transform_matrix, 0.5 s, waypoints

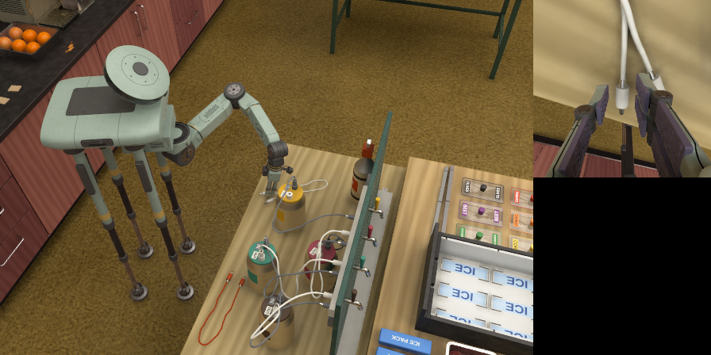R 611 -79 40, -17 -1 -98, 5 -100 0, 30. Base. Camera 603 -1601 1822, 0 67 -75, 100 -4 -4
matrix: 0.983 0.055 -0.173 0.611 0.053 -0.999 -0.011 -0.079 -0.173 0.002 -0.985 0.040; gripper: 0.030
base: 0.000 0.000 0.000

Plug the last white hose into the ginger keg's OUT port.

matrix: 0.892 0.432 -0.135 0.625 0.428 -0.902 -0.063 -0.099 -0.149 -0.001 -0.989 0.070
